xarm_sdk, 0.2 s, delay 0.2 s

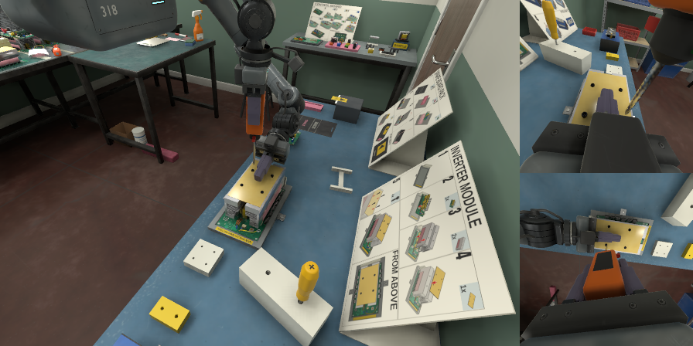R 342 51 279, 1 0 -100, 32 -95 0, 46. L 372 24 111, 0 -95 -30, -100 0 -1, 0. Base. Camera 579 -473 584, -29 70 -65, 91 41 4
right.set_servo_cartesian([342.5, 51.5, 278.8, 179.8, -0.4, 18.9])
right.set_gripper_position(419)
left.set_servo_cartesian([372.2, 24.0, 110.8, -178.9, -72.5, -91.2])
left.set_gripper_position(0)
base.move(0.0, 0.0, 0.0)

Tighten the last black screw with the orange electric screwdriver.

right.set_servo_cartesian([378.0, 52.4, 315.0, 179.7, -0.2, 15.0])
right.set_gripper_position(330)
left.set_servo_cartesian([371.5, 24.3, 108.0, -179.4, -72.0, -90.6])
left.set_gripper_position(1)
base.move(0.1, 0.1, 0.0)
